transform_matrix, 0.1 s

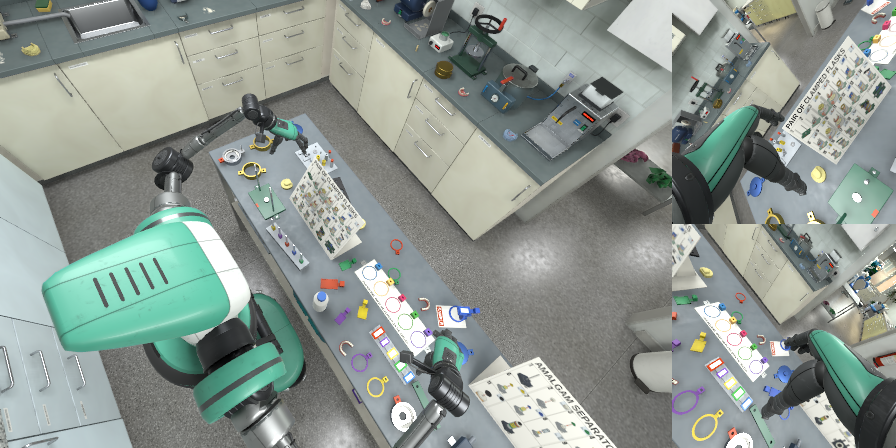R 463 -409 330, 1 1 -100, 92 39 1, 96, tips 15 -12 123, 21 106 124, 4 106 125, -13 107 122, -28 104 102. L 466 392 327, 1 1 -100, -92 39 0, 96, tips 15 12 123, 23 -106 124, 6 -106 125, -10 -40 66, -22 -39 60. Base. Camera 131 -282 1214, 32 33 -88, 84 -54 10
right matrix: -0.392 0.920 0.006 0.463 0.920 0.392 0.006 -0.409 0.003 0.008 -1.000 0.330; gripper: 0.096; thumb: 0.015 -0.012 0.123; index: 0.021 0.106 0.124; middle: 0.004 0.106 0.125; ring: -0.013 0.107 0.122; little: -0.028 0.104 0.102
left matrix: -0.391 -0.920 0.005 0.466 -0.920 0.391 0.014 0.392 -0.014 0.000 -1.000 0.327; gripper: 0.096; thumb: 0.015 0.012 0.123; index: 0.023 -0.106 0.124; middle: 0.006 -0.106 0.125; ring: -0.010 -0.040 0.066; little: -0.022 -0.039 0.060
base: 0.000 0.000 0.000

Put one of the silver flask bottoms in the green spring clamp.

right matrix: -0.392 0.920 0.003 0.465 0.920 0.392 -0.002 -0.402 -0.003 0.002 -1.000 0.332
left matrix: -0.391 -0.920 0.003 0.468 -0.920 0.391 0.005 0.399 -0.006 -0.001 -1.000 0.323
base: 0.010 0.035 0.071
